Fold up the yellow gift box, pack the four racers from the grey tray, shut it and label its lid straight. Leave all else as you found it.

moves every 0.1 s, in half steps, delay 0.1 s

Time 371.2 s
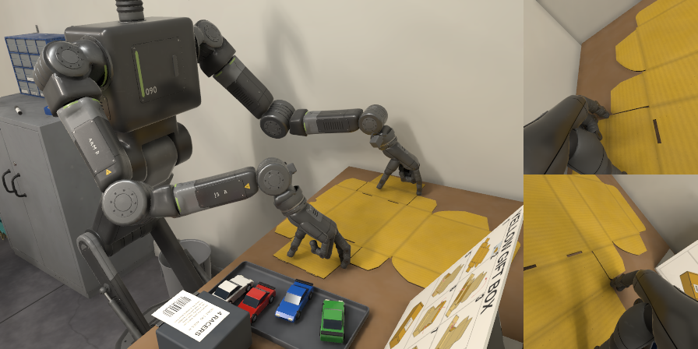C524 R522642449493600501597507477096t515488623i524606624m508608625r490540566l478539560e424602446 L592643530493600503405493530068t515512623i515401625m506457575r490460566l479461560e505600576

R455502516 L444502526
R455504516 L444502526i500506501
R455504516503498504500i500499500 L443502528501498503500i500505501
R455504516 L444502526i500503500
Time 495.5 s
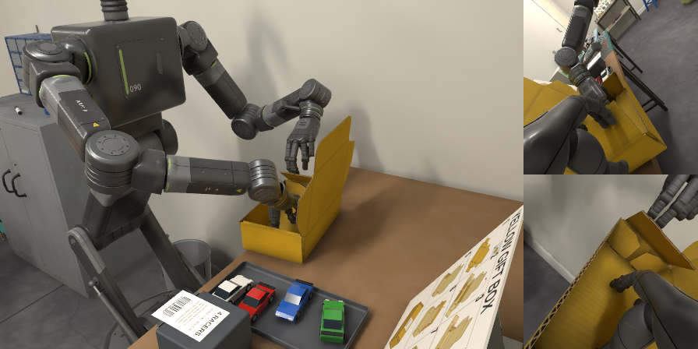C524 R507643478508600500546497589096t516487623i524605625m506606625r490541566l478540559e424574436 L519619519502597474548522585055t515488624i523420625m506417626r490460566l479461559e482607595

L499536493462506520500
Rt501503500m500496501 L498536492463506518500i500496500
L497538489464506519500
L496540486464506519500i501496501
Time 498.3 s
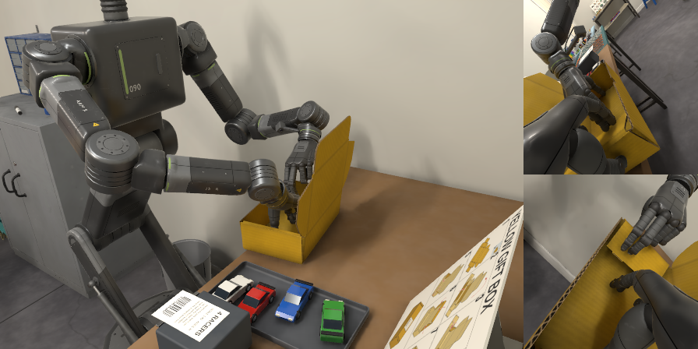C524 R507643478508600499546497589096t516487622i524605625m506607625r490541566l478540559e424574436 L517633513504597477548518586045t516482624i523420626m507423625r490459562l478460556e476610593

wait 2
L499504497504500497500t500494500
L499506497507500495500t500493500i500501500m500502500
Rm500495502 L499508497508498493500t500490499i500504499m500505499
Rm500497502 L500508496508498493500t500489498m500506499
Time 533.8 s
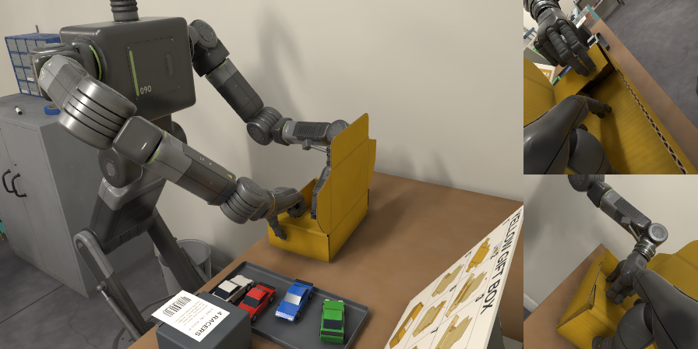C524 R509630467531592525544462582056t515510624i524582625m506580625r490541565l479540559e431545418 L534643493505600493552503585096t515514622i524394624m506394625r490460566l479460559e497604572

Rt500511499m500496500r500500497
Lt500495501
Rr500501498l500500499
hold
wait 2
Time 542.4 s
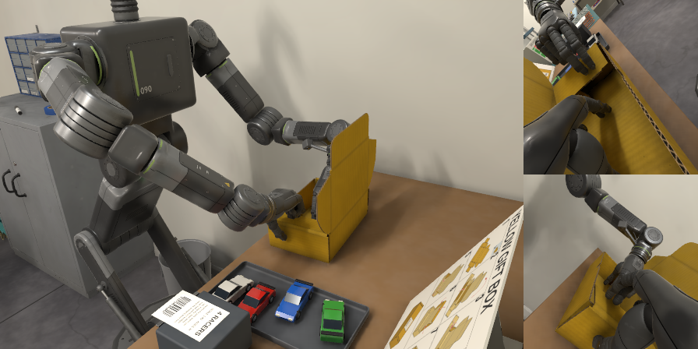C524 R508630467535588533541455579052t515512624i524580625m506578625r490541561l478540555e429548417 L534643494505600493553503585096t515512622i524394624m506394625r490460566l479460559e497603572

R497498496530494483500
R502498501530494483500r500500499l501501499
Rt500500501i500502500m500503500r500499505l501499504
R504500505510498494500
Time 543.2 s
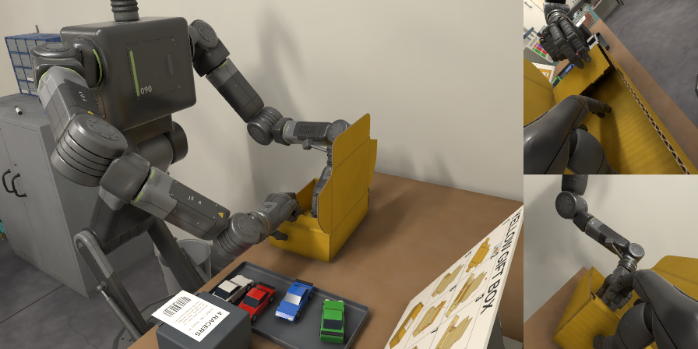C524 R508629467543575550532435569053t514512625i524579625m506580625r490540566l478539559e424560417 L534643494505600493553503585096t515513622i524394624m506394625r490460566l479460559e497603572

Rt501504499
hold
Rt501504499
Rt501505500
hold
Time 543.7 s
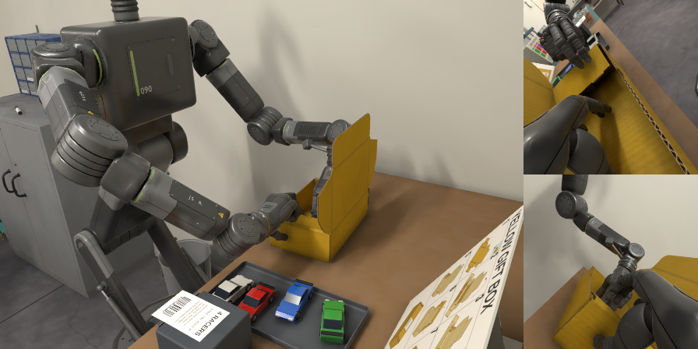C524 R508629466543575550532435569052t515513624i524579625m506580625r490540566l478539559e424560417 L534643494505600493553503585096t515513622i524394624m506393625r490460566l479460559e497603572

hold
Rt501506500 Lt498495501
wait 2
Rt501506500
hold
Rt501506500
hold
Rt501507500
hold
R501500498
R497500494
R497500494
hold
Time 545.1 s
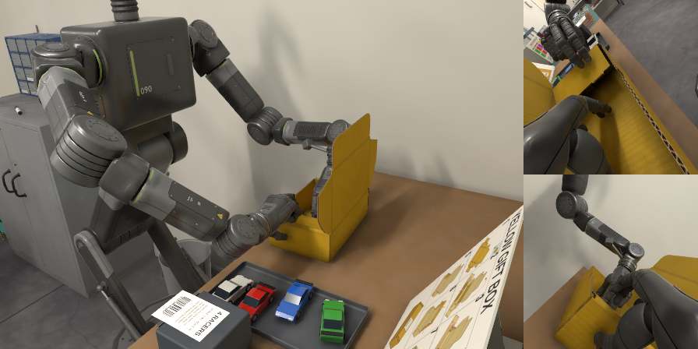C524 R507630466543575550532435569048t515516625i524579625m506580625r490540566l478539559e424561417 L534643494505600493553503585096t515513622i524394624m506393625r490460566l479460559e497603572

R501498498t501503500
hold
Rt501502500 Lm498504502
hold
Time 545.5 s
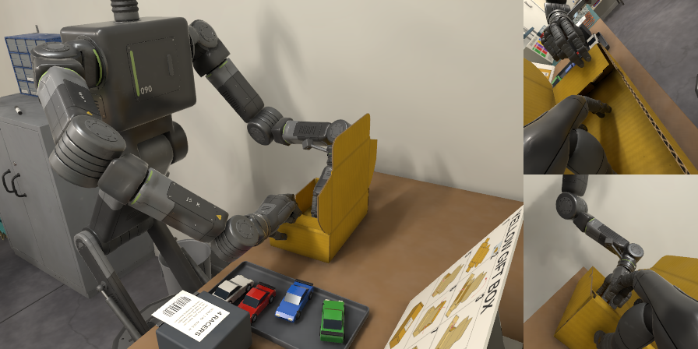C524 R507629465543575550532435569047t515517625i524579625m506580625r490540566l478539559e423561417 L534643494505600493553503585096t515513622i524394624m506393625r490460566l479460559e497603572

Rt501501499
hold
Rt501500499 L503500499500500500500
Rt500501500
Rt500501500
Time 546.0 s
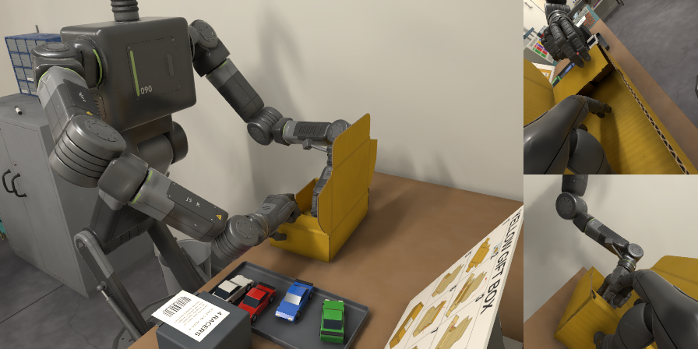C524 R507629465543575550532435569049t516515624i524579625m506580625r490540566l478539559e423561417 L534643494505600493553503585096t515512622i524394624m506394626r490460566l479460559e497603572

Lm500501500
Rt500501500 L496502503t501498501
Lt502498501
Rt500500501 Lm501500500
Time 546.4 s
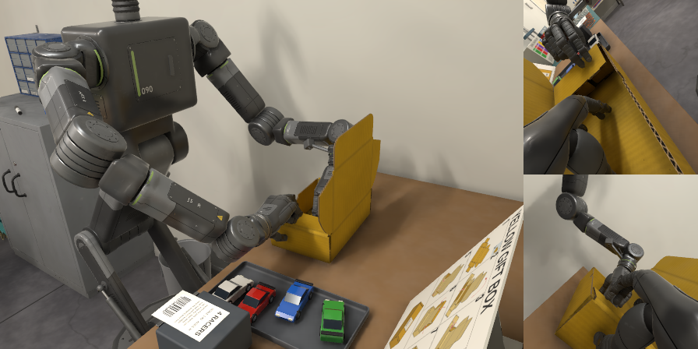C524 R507629465543575551532435569049t516515624i524579625m506580625r490540566l478539559e423560417 L535643493505600493553503585096t513510622i524394624m505396626r490460566l479460559e497603572

R496498503 Lt503498500m501499499
R495498504 Lm501498499
Lt503498500
R498498503t499501500 Lt503498501m500498500
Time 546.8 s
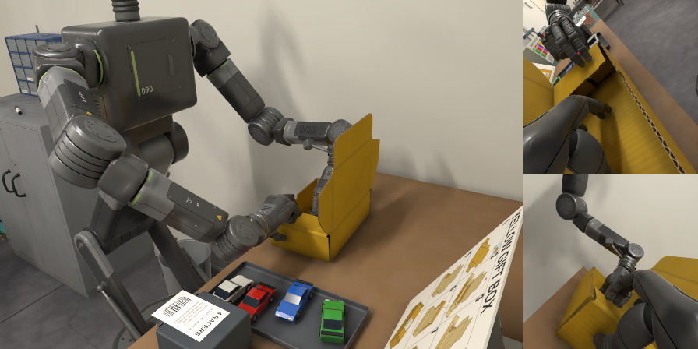C524 R507629465543575550532435569050t515514625i524579625m506580625r490540566l478539559e423560416 L535643493505600493553503585096t514510622i524394624m506396626r490460566l479460559e497603572

Lt503498501
Lm500498500
Rt500501499
hold
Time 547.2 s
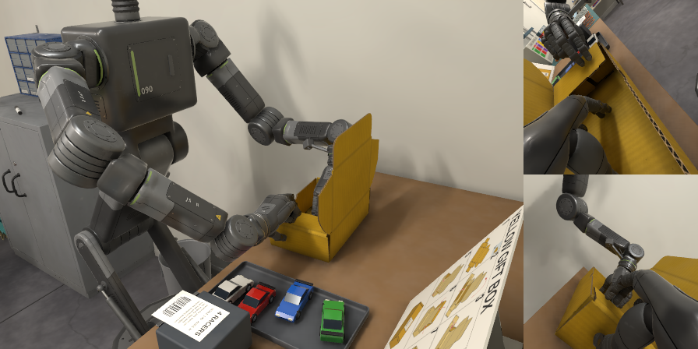C524 R507629465543575550532435569050t515514625i524579625m506580625r490540566l478539559e423560416 L535643493506600494553503585096t515511622i524394624m506394625r490460566l479460559e497603572

hold
hold
Rt500502500
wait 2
R502498505t500501500i500495500m500496500
R504498509
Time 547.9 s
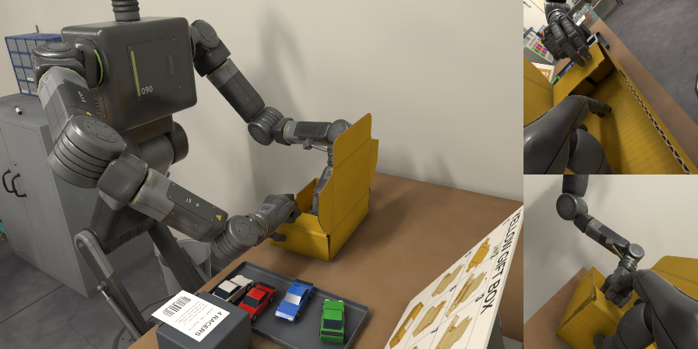C524 R507629465543575551532435569051t515513624i524579625m506580625r490540566l478539559e423560416 L535643493506600494553502585096t516511622i524394624m506393625r490460566l479460559e497603572

R507498513m500496500
R506500515497502501500t500501500i500496500m500496500 Lt501497501
R505502512485504506500i500496500m500496500 Lt500497501
R504504509474506513500i500496500m500496500 Lm500501500
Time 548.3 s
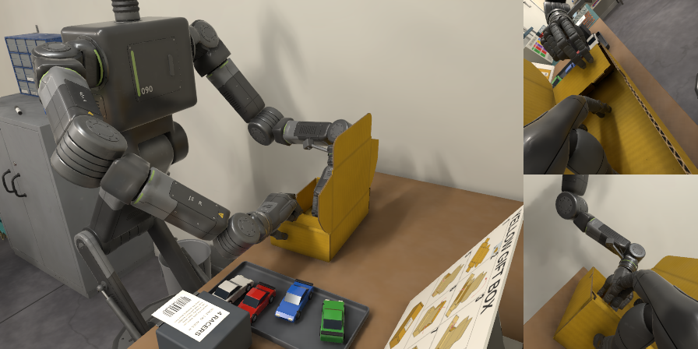C524 R508629467543575549533436569045t515513624i524573625m506574625r490540566l478539559e424560417 L535643493506600494553502585096t516511622i524394624m506393625r490460566l479460559e497603572

R503506506464506519500i500501500m500496500
R503508506463506521500m500496500
R503508506463506521500m500496500
R503508506464508519500m500496500
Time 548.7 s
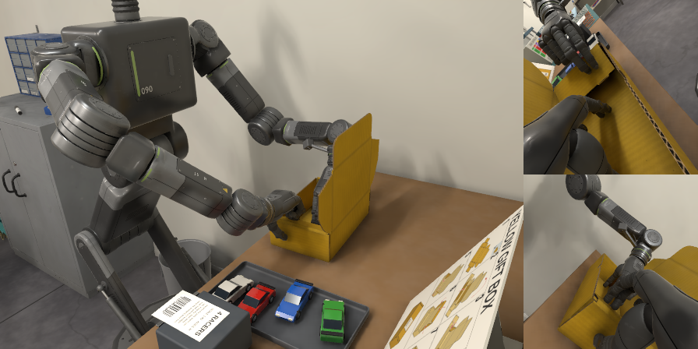C524 R509631468535589530542456580043t515513624i524573625m506569625r490540566l478539559e427551416 L535643493506600494553502585096t515511622i524394624m506393625r490460566l479460559e497603572

R503508506462508520500t501509500i500497500m500499500
R503508506462506520500m500499500r500500498l500500499
R503508506463506521500t500509499i500496499m500498499l500501498
R503508506467506518500t500508499i500496500m500495499r500500497
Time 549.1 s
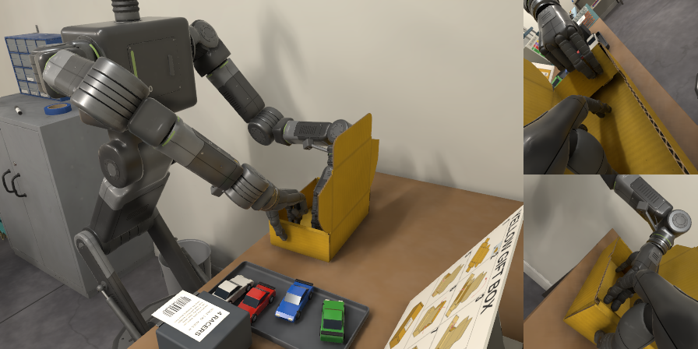C524 R509634468524597506550483585036t515518624i524570625m506568625r490540565l478539559e436538421 L535643493506600494553502585096t515511623i524394624m506394625r490460566l479460559e497603572

R502504505477504512500t500508499i500495500m500494499l501501498
R501500503488502505500t501508499m500494499r500501498
Rt501510499i499495499m500494499l501500498
Rt501512498i499495499m500494498r500501498
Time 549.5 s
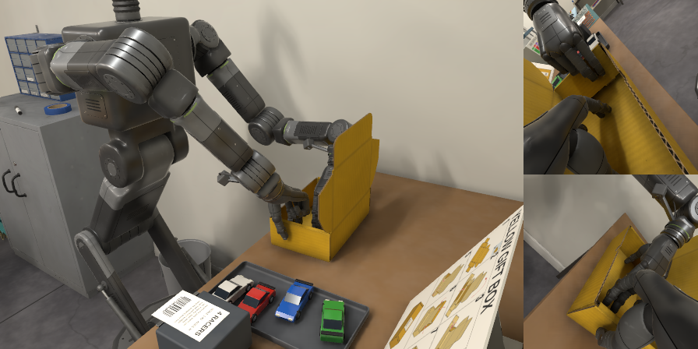C524 R509635468517598492553498585027t515522624i524566625m506563624r490541562l479540557e445529430 L535643494506600494553502585096t515511623i524394624m506394625r490460566l479460559e497603572

Rt500512498i499495499m500494498l500500499
Rt500513497i500495499m500494498l500500499
R499498502500500500500t500514497i500495499m500494499 Lm500499500
R497500501498500499500t500515497i500495499m500494499r500500499
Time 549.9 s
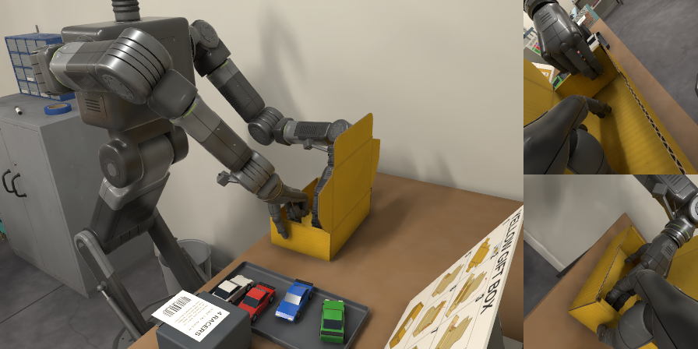C524 R509635468517598492553498585018t516527624i523560624m506558623r490541561l479540555e445529430 L535643493506600494553503585096t515511623i524394624m506395625r490460566l479460559e497603572

R498500499496500500500t500515496i499495499m499493498
R497500498496500500500t501516496i499494499m499491497r500500499l500500499 Lm500499500
R497500498495500502500t501517495i499493498m499490496 Lt502497500m500499500
R495500497t501519494i499492498r500501499l500501499 Lm500499500
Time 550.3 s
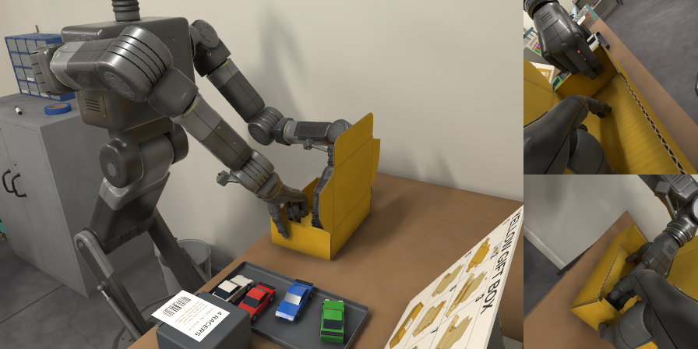C524 R509635467517598490553500585013t515529624i523558624m506557624r490541560l479540555e445528430 L535643494506600494553502585096t515511623i524394624m506394625r490460566l479460559e497603572

R496502495495502502500t501521493i499491497m500489495
R494502494496502500500t502522492r500501499 Lt501498501
R494502494498500499500t502524492i499491497m500488495l500500499
R492502493507498495500
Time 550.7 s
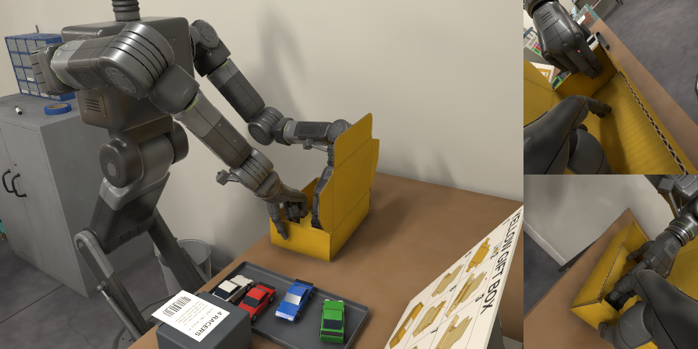C524 R508635466516598487553502584012t515530624i523557624m507556624r490542559l478541554e446526431 L535643493506600494553502585096t516509623i524394624m506393625r490460566l479460559e497603571

R490500492515496490500t502525491i499490496m498487494r499500499
R490500490520496488500
R491500491521494487500t502525490i498488495m498485492r500500498l500501499
R491500491521494487500
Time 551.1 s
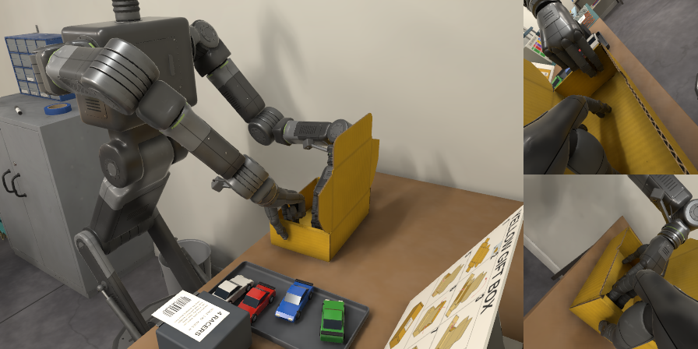C524 R508635466522597497551491585010t515532623i524557624m505557625r490542558l478541553e440532424 L535643493506600494553502585096t516509623i524394624m506393625r490460566l479460559e497603571

R493498492521494487500t502526490i497487495m500484492
R493498492521496487500e450558467
R495496493518496487500t502525490i498486494m499483491r500501499l501500499
Rt502525490i498485494m498482491
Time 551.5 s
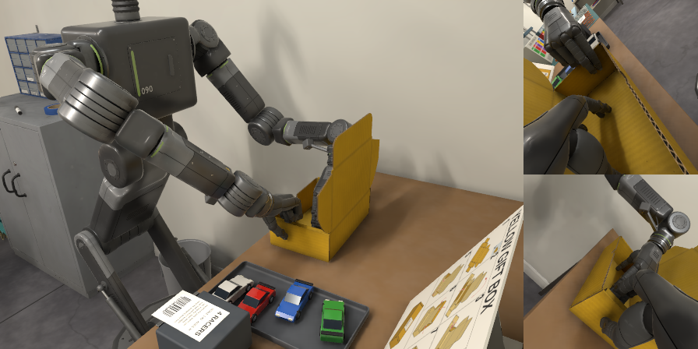C524 R507635465529595509547477585004t515536622i523555624m507555625r490542557l478542552e431542418 L535643493506600494553502585096t516509623i524394624m506393625r490460566l479460559e497603571

hold
Rm499481489
hold
hold
hold
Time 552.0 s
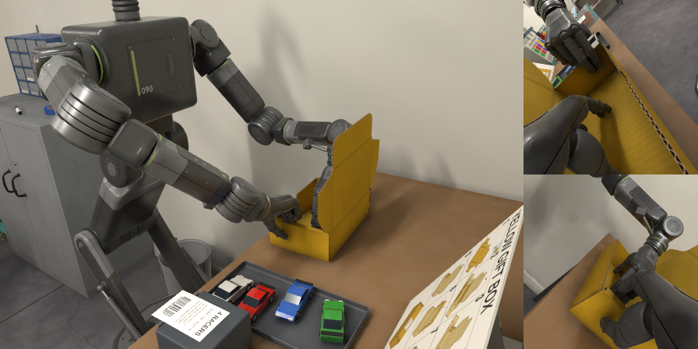C524 R507635465532594514545472585004t515536623i524555625m506555626r490543556l479542551e428545416 L535643493506600494553502585096t516508623i524394624m506393625r490460566l479460559e497603571

hold
Lt499500500
hold
hold
hold
hold
hold
hold
hold
Lt500499500
hold
Lt500499500
Rt503524490i496484493m499481488 Lt500499500
Lt501500500
Lt500501500
hold
hold
Lt501500500
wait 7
Rt502524490i497484492m499480487
Lt502500500
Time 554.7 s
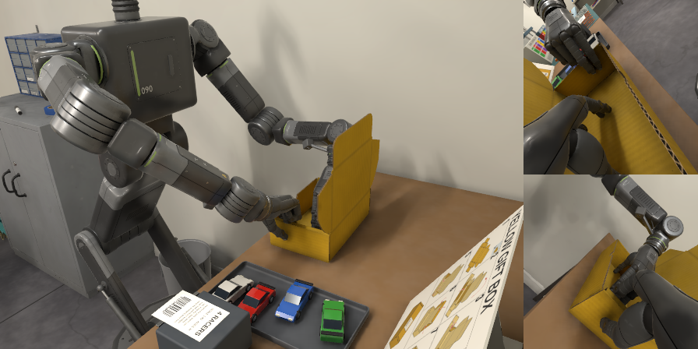C524 R507635464532594514546472585004t515536623i522555625m505554625r490543556l479542551e428545416 L534643493506600494553502585096t515508623i524394624m506393625r490460566l479460559e497603571

hold
hold
hold
Lt502501500
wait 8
R501502503491504511500t501521492i501486494m498483489
R503506504481506522500t501516494i502489495m498485491 Lt503501500
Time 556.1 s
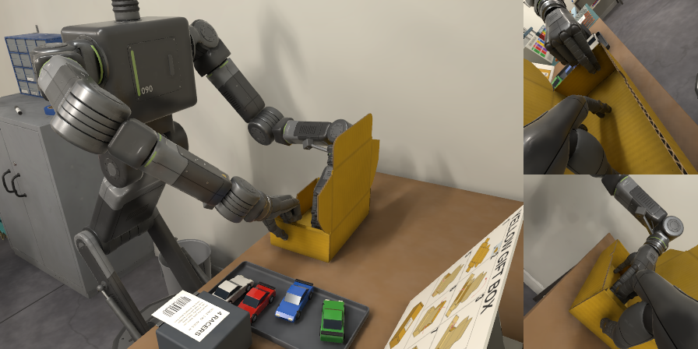C524 R507635464532594514546472585004t514536623i519555624m507554625r490543556l479542551e428545416 L535643493506600494553502585096t515508623i524394624m506393625r490460566l479460559e497603571

R505512503479508525500t500513496i502490496m498487492
R503520502486506522500t499511497i500492497
R501526498501502514500t499511497i499495498m498489493
R501528494514500508500i499497499m503492496
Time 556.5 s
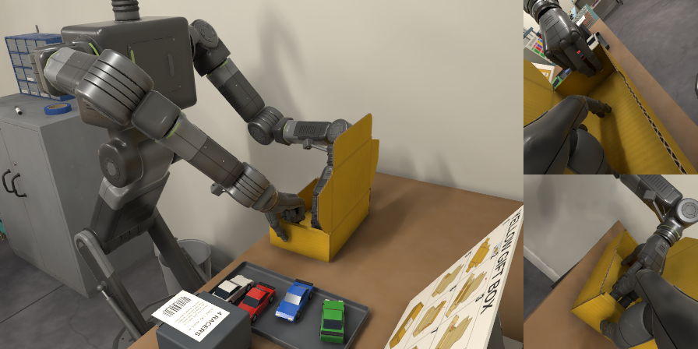C524 R507636465519598502552488585004t513533624i523552624m502552623r490543556l479542551e438536422 L534643493506600494553502585096t516508623i524394624m506393625r490460566l479460559e497603571

R499526493517500503500t502513496i500498499 Lt502500500
R497524496t503515495m499496499
R498526499503500502500m499496499
Ri499498499
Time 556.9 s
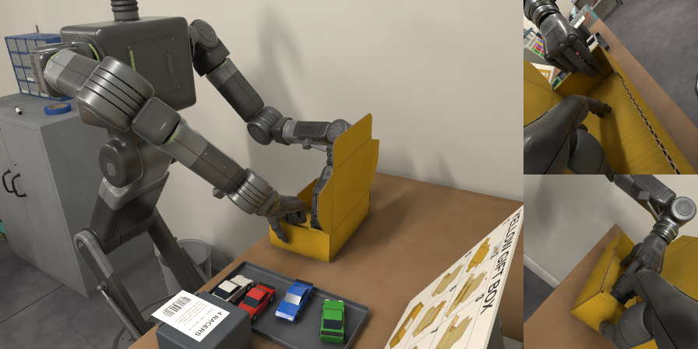C524 R508636465518598509551483584005t514532624i523552624m506552623r490544556l479542551e438539423 L534643493506600494553502585096t516509623i524394624m506393625r490460566l479460559e497603571

R499528502t502514496
R501528503
Lt501499500
hold
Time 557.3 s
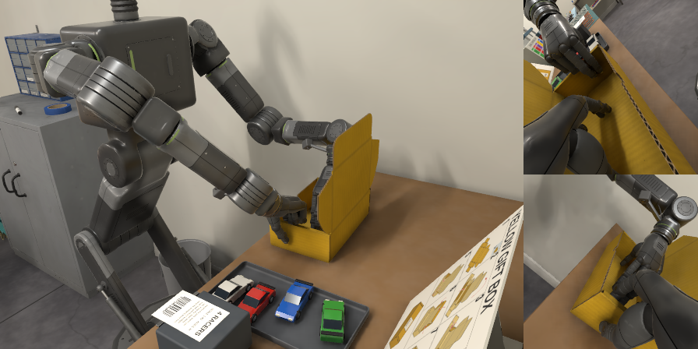C524 R508637465518598508551483584006t514531624i523552623m506552624r490544555l479542551e438539423 L534643493506600494553502585096t516509623i524394624m506393625r490460566l479460559e497603571

R499526502
Rt502514496 Lt501499501
hold
hold
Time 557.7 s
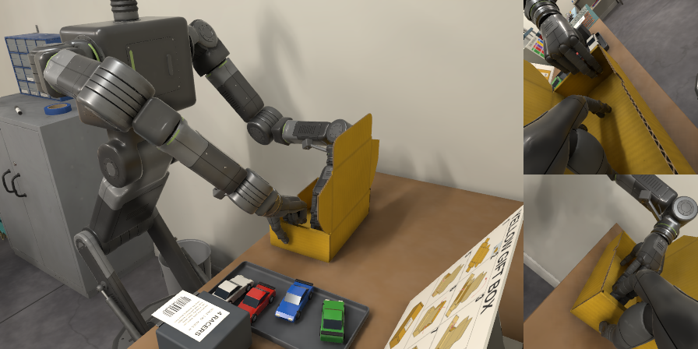C524 R508637465518598508551483584006t514531624i523552623m506551624r490544555l479542551e438539423 L534643493506600494553502585096t516509623i524394624m506393625r490460566l479460559e497603571

hold
hold
hold
Lt501499500
Ri500499500
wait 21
R499520502t501509498m500498499
R499514502t500501500i500499500m500499500
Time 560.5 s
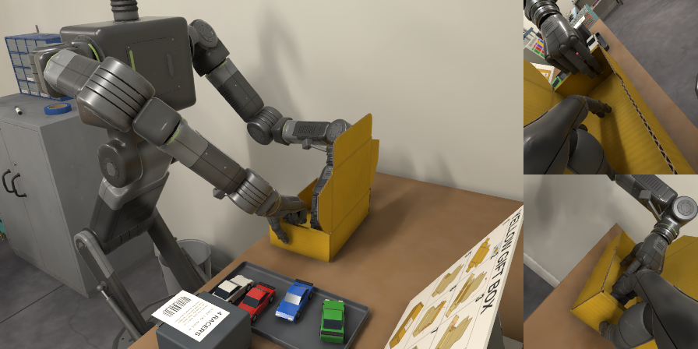C524 R508637465518598508551483584006t514531624i523552624m506551624r490544555l479542551e438539423 L534643493506600494553502585096t516509623i524394624m506393625r490460566l479460559e497603571

R499508502t500499500i500501500m500501500
R499502502t500499500i500502500m500502500
R497496501t500499500i500503500m500503500
R497484501t500498500i500504500m500503500 L501498503
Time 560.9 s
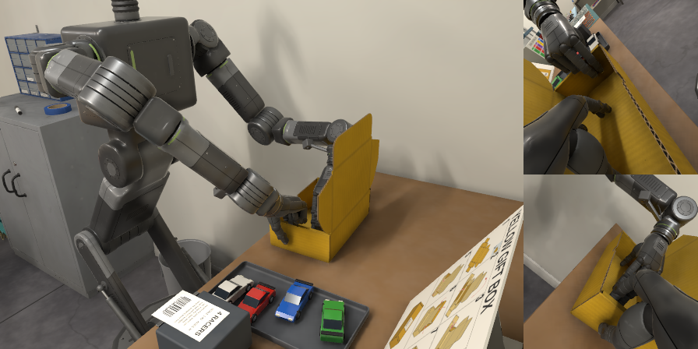C524 R508636465517598509552483584010t514529624i523553624m506553624r490543556l479542551e438538423 L534643493506600494553502585096t517509623i524394624m506393625r490460566l479460559e497603571

R497454501t501493500i500510501m500511501r500499502l500499502 L498476503t500499500
R497422501t501489500i501516501m500518501r500497503l500499503 L495448504
R495404497502506501500t501486500i501520501m500519501r500498506l501497504 L494418506t499501500
R491410491501514503500t500491500m500514501r500499503l500499505 L491404509t499503500
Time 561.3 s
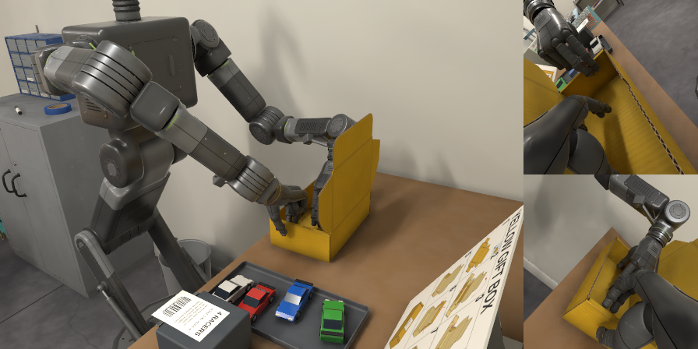C524 R508627465517598510552483584031t515521624i523566625m506567625r490541558l478541553e437532422 L534637494505600494553503585096t516508623i524394624m506393625r490460566l479460559e498603572

R488436477500526504500t500497500m500508500r500500502 L489396508t499503500
R483466468500534509500i500503500r500500502l500500503 L491400511499496502500t499502500
R482490463500540509500l501499502 L499422527496484503500
R483496461500540509500r500500502l501500502 L504448546492472502500
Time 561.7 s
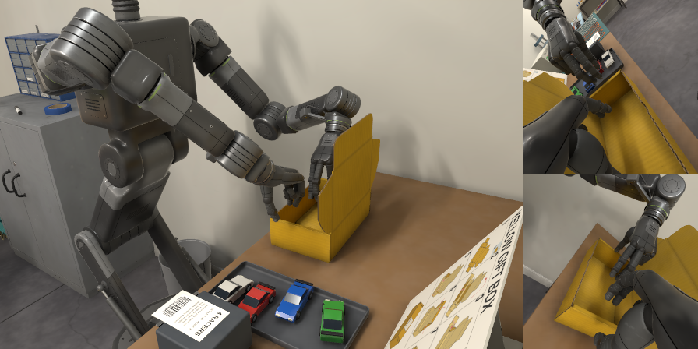C524 R506617460515599507566485573048t515515624i524578625m507578625r490541562l478539558e432520421 L533619495505600493551504586096t515512623i524394624m506393625r490460566l479460559e501600573

R482498463500540509500r500500502 L508476559490462501500
R482496463500542509500l500500501 L512488564487460502500e461528558
R482498463500542509500r500500502 L515496563487458502500
R483498461499542506500 L514498561487460502500
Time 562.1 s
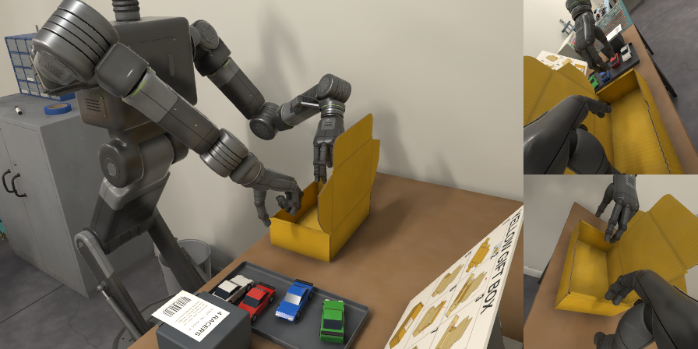C524 R502616453510599504584489553048t515515624i524578625m507578625r490541564l479539559e428516419 L535614506506599487530511595096t515512623i524394624m506393625r490460566l479460559e498603583

R483500461498540508500 L513498560490460501500
R481500460500540509500e480492491 L513498560490460501500
R480500457500542509500e476500486 L513496560489458503500
R480502454501542507500e470510481 L514498561487458502500
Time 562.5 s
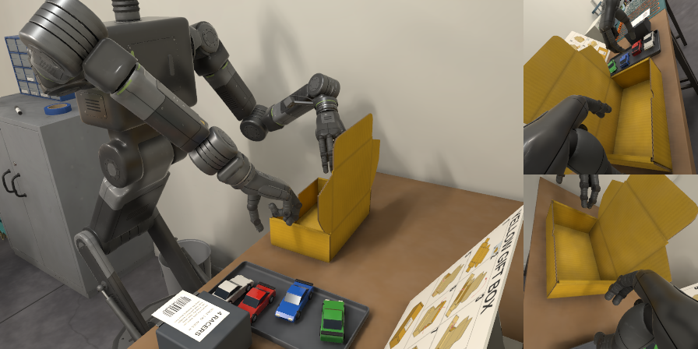C524 R499617445506600501596494528048t515515624i524578625m507578625r490541566l479539560e424514417 L538614517509598482503518598096t515512623i524394624m506393625r490460566l479460559e489607593

R481504455499542506500e469518478 L513496560487460502500
R482506451500542504500e463526475 L513498560488460500500
R483506449500542504500e456534471 L513496560490458501500
R482510446500542504500e456546471 L513498560490458501500
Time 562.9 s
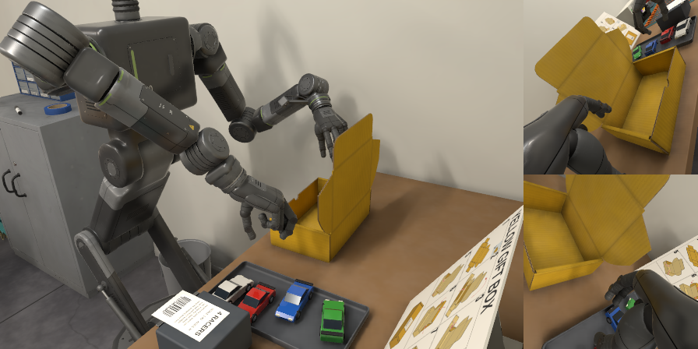C524 R496617436502600500600498501048t515515624i524578625m507578625r490541566l479539560e418517413 L541613528513596476477526594096t515512623i524394624m506393625r490460566l479460559e478610599

R481512444499542502500e456550473 L513496560489458503500
R480514441500542500500e458554477 L513498560487460502500
R481516439500542500500e457558478 L513498560488460500500
R481516439500542500500e458560481 L512498557490462501500e449512492
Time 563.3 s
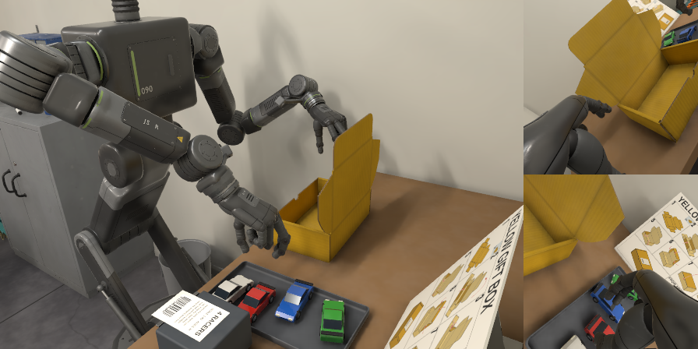C524 R492620425500600500596500473048t515515624i524578625m507578625r490541566l479539560e410525408 L544613539519595473452532582096t515512623i524394624m506393625r490460566l479460559e467613602

R482518437500542500500e464556487 L508498539495474502500
R482518442498540499500 L502500517497488501500
R488510459498528499500 L501498503
hold
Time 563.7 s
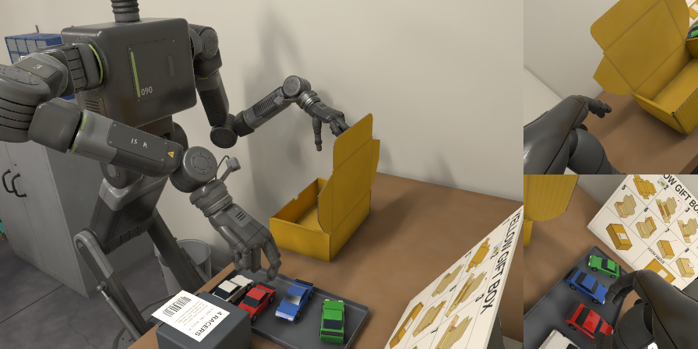C524 R489623415500600500587500451048t515515624i524578625m507578625r490541566l479539560e403535405 L545613546522594473440535572096t515512623i524394624m506393625r490460566l479460559e461615601

hold
hold
hold
R501524503500502500500
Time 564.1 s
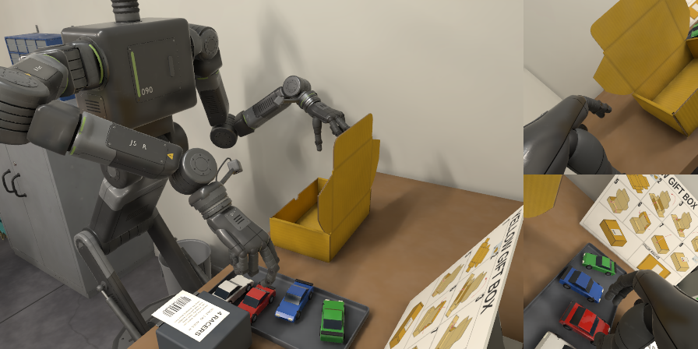C524 R489624413501600500584499446048t515515624i524578625m507578625r490541566l479539560e402536405 L546613546522594473440535572096t515512623i524394624m506393625r490460566l479460559e461615601

R500548504
R500562504502504501500
R501554503
R501546503500502500500
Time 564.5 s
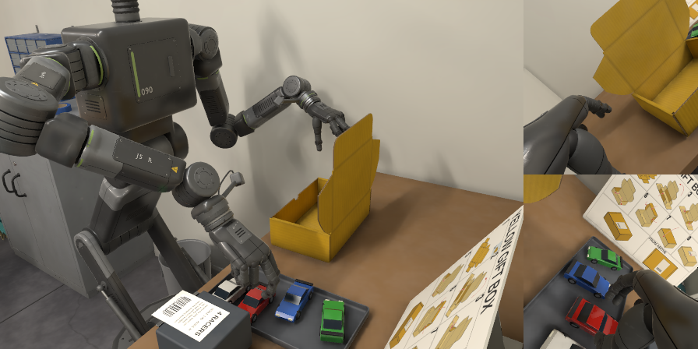C524 R489632413500600500583500445048t515515624i524578625m507578625r490541566l479539560e404541406 L546613546522594473440535572096t515512623i524394624m506393625r490460566l479460559e461615601

R499540502e515522506
R499524502e513510505
R500510500e503504502
hold
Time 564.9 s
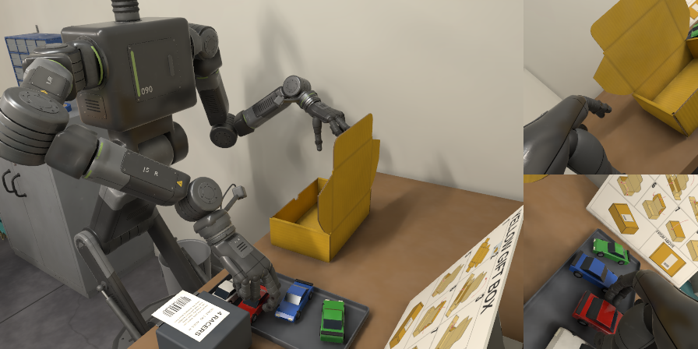C524 R489639414500600500583500444048t515515624i524578625m507578625r490541566l479539560e407545407 L546613546522594473440535572096t515512623i524394624m506393625r490460566l479460559e460615601

hold
hold
Rt500505500i500495500m500496500
hold
Rt500505500m500496500
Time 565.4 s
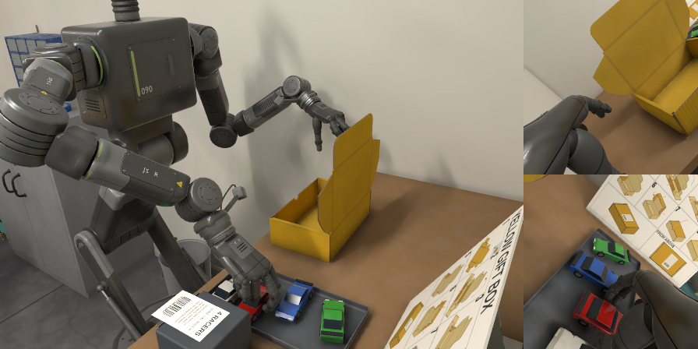C524 R489639414500600500583500444046t515516624i524577625m506578625r490541566l479539560e407546407 L546613546522594473440535572096t515512623i524394624m506393625r490460566l479460559e460615601

Rt500504500i500496500m500496500
Rt500504500i500496500m500496500
Rt500499500i500501500m500496500
Rt501506499i499499500m500499500
Rt501513497i499496499m500496498r500500497l500500498
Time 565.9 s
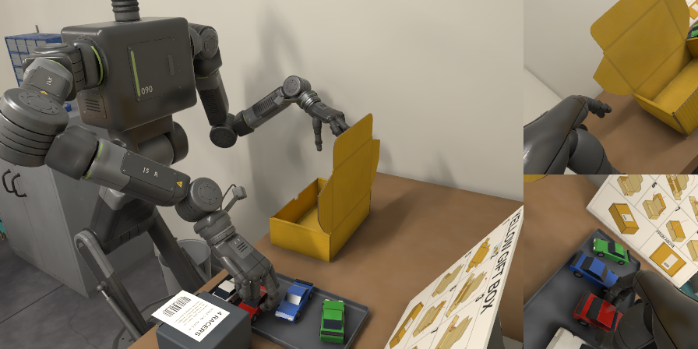C524 R489639414500600500583500444038t515520625i524572625m507572625r490541566l479539560e406546407 L546613546522594473440535572096t515512623i524394624m506393625r490460566l479460559e460615601

Rt501519496i499492499m500494498l501500497
hold
Ri499491499m499491498r499500497l501501497
R500496500i499491498
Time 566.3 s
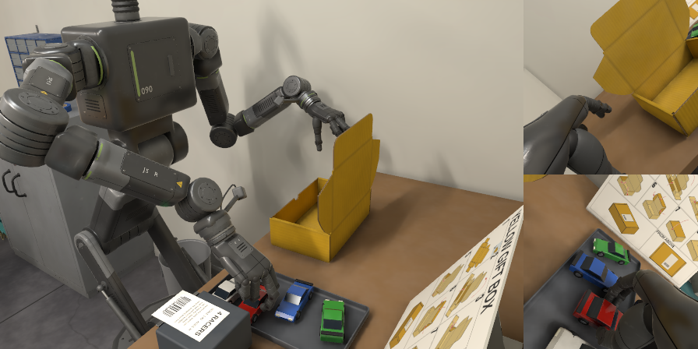C524 R489639414500600500583500444035t515522624i523573625m507573625r491541563l479539557e406546407 L546613546522594473440535572096t515512623i524394624m506393625r490460566l479460559e460615601

R499472502r500500497l500500498
R501430503r500501497l500500498
R507404520e490442494
R517404551r500501497l500501498e511448501
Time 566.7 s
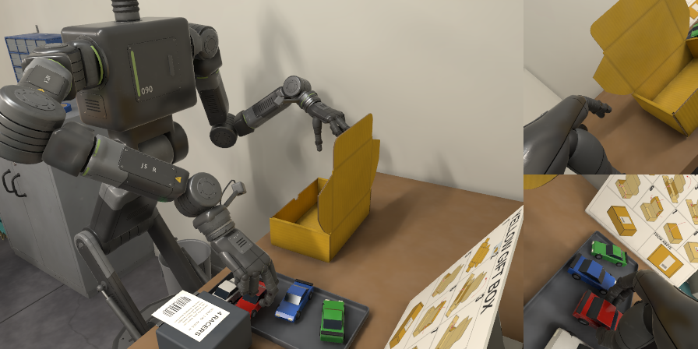C524 R489636414500600500583500445035t515522624i523572625m506572625r490541560l479539555e405543406 L546613546522594473440535572096t515512623i524394624m506393625r490460566l479460559e460615601

R525426583e534464510
R534444599e555476517 Le500500500
R540460605499498502500t501517496r499501499l500501499e570482523
R546474606e581492531 Le504508500
